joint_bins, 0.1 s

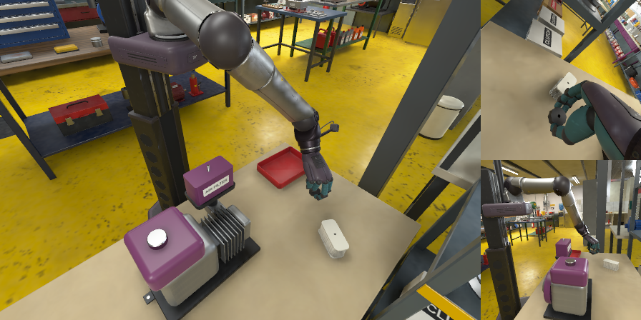R joints 34 97 47 84 -137 60 123, 593 -52 95, -1 0 -100, 74 -67 -1, 26, tips 14 25 124, 23 66 126, 5 66 125, -10 43 55, -22 42 50. Torso joints 890. Base. Camera 589 -617 674, -32 67 -67, 90 44 1

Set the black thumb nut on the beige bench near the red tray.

125 134 127 120 127 125 129 30 128 128 128 128 128 128 128 128 128 128 128 128 128 128 128 128 128 128 128
